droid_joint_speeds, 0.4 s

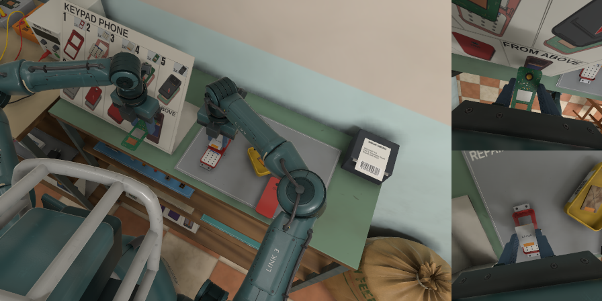R joints 107 3 -105 68 -69 83 -119, 509 29 52, 1 1 -100, 0 -100 -1, 35. L joints 117 51 -102 109 109 -93 58, 419 215 104, 0 0 -100, 1 -100 0, 44. Torso joints 244. Base. Camera 81 -170 826, 46 18 -87, 46 -88 6

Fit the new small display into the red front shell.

[-0.12, -0.05, -0.04, -0.14, -0.06, -0.06, -0.11, 0.74, 0.00, 0.00, 0.00, 0.00, 0.00, 0.00, 0.00, 0.68, 0.000, 0.000, 0.000, 0.000]
